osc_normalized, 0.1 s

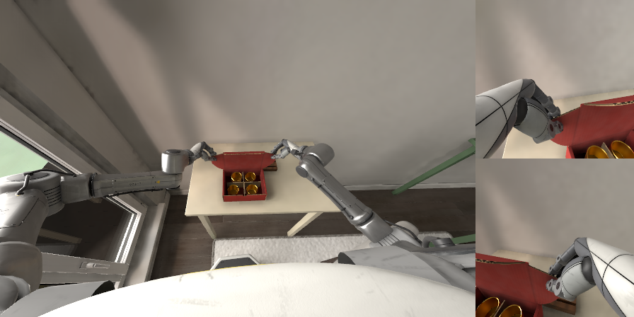R 592 -230 188, 12 56 -82, 99 -12 6, 0, tips 17 42 134, 25 56 135, 6 57 134, -11 44 63. L 610 59 187, 5 -58 -81, -100 0 -6, 0, tips 17 -42 133, 25 -56 135, 6 -56 134, -11 -44 64. Base. Head -6 53. Camera 130 -8 800, 60 -6 -80, -10 -99 0

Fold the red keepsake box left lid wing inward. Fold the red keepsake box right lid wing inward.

[-0.004, 0.004, -0.003, 0.000, 0.001, -0.028, 1.00, 0.000, 0.000, 0.000, 0.000, 0.000, 0.000, 0.000, 0.000, 0.000, 0.000, 0.000, 0.000, -0.002, -0.005, -0.003, 0.000, 0.001, 0.027, 1.00, 0.000, 0.000, 0.000, 0.000, 0.000, 0.000, 0.000, 0.000, 0.000, 0.000, 0.000, 0.000, 0.000, 0.000, 0.000, 0.000, 0.000]
